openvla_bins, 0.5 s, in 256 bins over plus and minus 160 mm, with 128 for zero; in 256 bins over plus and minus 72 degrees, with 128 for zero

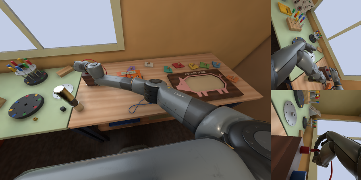R -375 -167 655, -27 -34 90, -95 -4 -31, 0, tips 16 34 107, 25 56 109, 6 45 63, -14 43 56. L -551 53 263, 48 -58 65, 83 6 -56, 96, tips 17 13 122, 29 -106 124, 6 -107 125, -18 -107 121. Base. Head -9 53. Camera 601, 0 -60 -80

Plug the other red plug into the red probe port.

131 135 139 126 129 128 0 128 134 125 128 123 125 128 128 128 128 128 128 128 128 128 128 128 128 255 128 128 128 128 128 128 128 128 128 128 128 128 128 128 128 128 128
